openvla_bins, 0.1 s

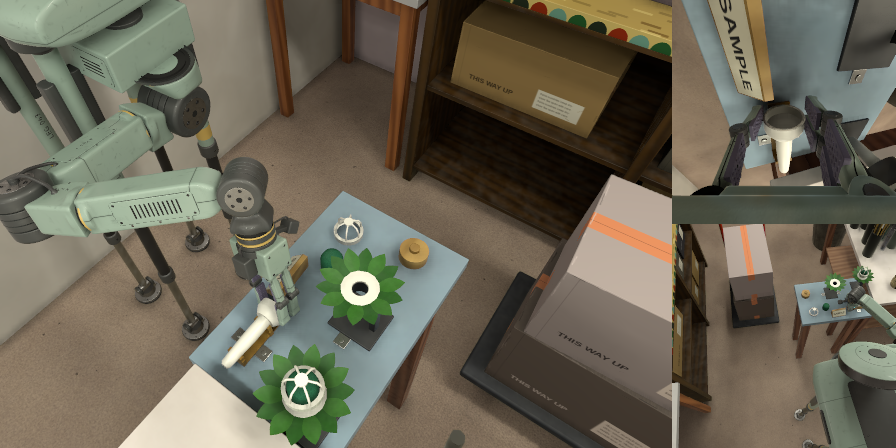R -108 140 877, 12 79 60, 78 30 -55, 52. Base. Camera 1669, -1 -59 -81

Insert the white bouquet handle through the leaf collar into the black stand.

129 120 117 130 130 127 89 128 128 128
